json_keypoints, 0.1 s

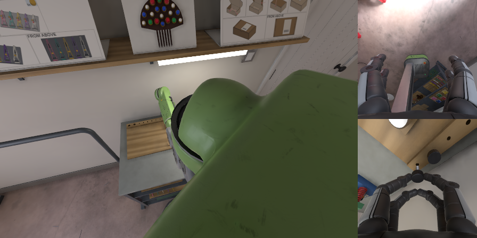R 460 -628 906, 1 -34 -94, 100 5 0, 19, tips 18 -17 146, 18 19 147, -18 6 142, -18 -6 142. L 48 570 1059, 0 0 -100, 100 -9 0, 126, tips 18 74 147, 18 -74 147, -18 -74 147, -18 74 147. Base. Head -60 52. Camera 70 -66 1666, 31 -54 -78, -87 -50 0
{"right": {"points": [458.4, -586.8, 1019.0, 440.4, -628.7, 906.2, 479.8, -626.7, 906.1], "thumb": [18.3, -16.7, 146.4], "index": [18.4, 18.8, 146.6], "middle": [-18.4, 5.9, 142.0], "ring": [-18.4, -5.9, 142.2]}, "left": {"points": [48.4, 570.7, 1179.0, 120.6, 563.5, 1058.8, -24.9, 576.8, 1059.3], "thumb": [18.4, 74.0, 146.6], "index": [18.4, -74.1, 146.5], "middle": [-18.4, -74.1, 146.5], "ring": [-18.4, 74.1, 146.5]}, "base": [0.0, 0.0, 0.000], "head": [-1.049, 0.901]}

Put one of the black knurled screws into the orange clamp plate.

{"right": {"points": [445.5, -587.3, 1028.9, 435.2, -629.2, 916.2, 460.1, -627.8, 916.2], "thumb": [18.3, -1.6, 140.4], "index": [18.4, -2.6, 138.4], "middle": [-18.4, -1.0, 138.7], "ring": [-18.4, 1.0, 138.8]}, "left": {"points": [48.3, 570.9, 1179.0, 120.6, 563.6, 1058.7, -24.9, 576.9, 1059.3]}, "base": [0.0, -0.1, -0.001], "head": [-1.051, 0.901]}
